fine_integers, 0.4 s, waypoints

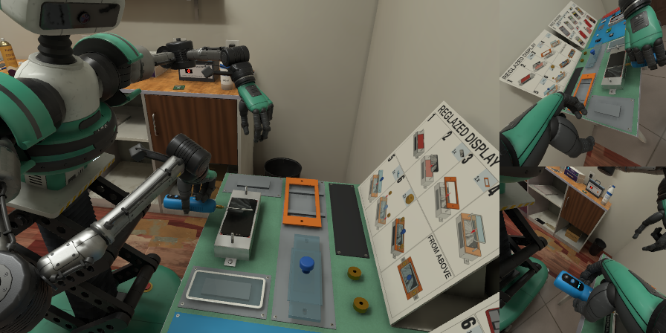R 363 -54 41, -14 -1 -99, -6 100 0, 26, tips 15 26 123, 23 68 125, 6 68 124, -8 33 86, -21 39 94. L 481 184 122, 1 -1 -100, -70 71 -1, 42, tips 15 -18 124, 24 -75 125, 6 -76 125, -10 -40 66, -21 -39 60. Base. Camera 595 -656 513, -12 85 -51, 99 15 1
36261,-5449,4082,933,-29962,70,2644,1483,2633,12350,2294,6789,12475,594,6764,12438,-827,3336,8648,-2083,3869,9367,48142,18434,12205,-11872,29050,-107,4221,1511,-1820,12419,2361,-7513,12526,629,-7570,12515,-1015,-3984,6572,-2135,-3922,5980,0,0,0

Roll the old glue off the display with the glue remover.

36269,-5963,4017,959,-29808,76,1128,1604,5214,11374,2216,5550,12140,588,5606,12054,-974,3711,9307,-1969,3901,9364,48166,18441,12189,-11873,29053,-106,4266,1514,-1887,12411,2363,-7507,12528,627,-7575,12512,-1020,-3977,6561,-2053,-3850,5937,2,-10,-3
